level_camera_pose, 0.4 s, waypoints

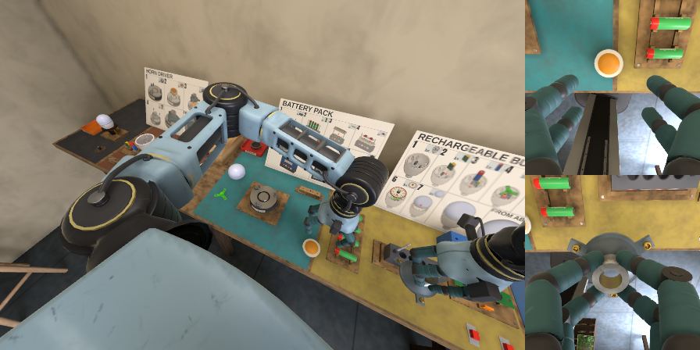R 347 420 71, 0 100 0, 90 0 -44, 10, tips 18 -15 129, 19 11 130, -19 11 130, -19 -13 130. L 170 461 185, 0 100 1, 90 0 -44, 64, tips 19 40 131, 19 -40 131, -19 -40 131, -19 40 131. Base. Head 41 50. Camera 617, 0 77 64, 100 0 0
R587605268500600500590500456010t500500500i500500500m500500500r500500500 L543615296500600501590500456064t500500500i500500500m500500500r500500500 B500500500 E500500

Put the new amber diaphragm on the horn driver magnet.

R587605268500600500590500456000t500509497i501481491m501482490r501523488 L540649296500600501590500456064 E499500
